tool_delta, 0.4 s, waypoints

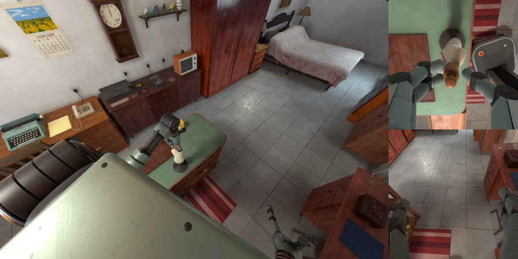R 375 663 29, 58 50 64, 73 3 -68, 126, tips 0 -75 146, 12 74 147, -12 74 147. L -118 686 404, 0 100 0, 61 0 -79, 25, tips 0 22 146, 12 -21 147, -12 -20 146. Base. Head 30 52. Camera 967, -1 78 62, 100 1 0

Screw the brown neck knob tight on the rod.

R500500500500500500500 L501498500501501393495t500496500i500504500m500503500 B500500500 E496500
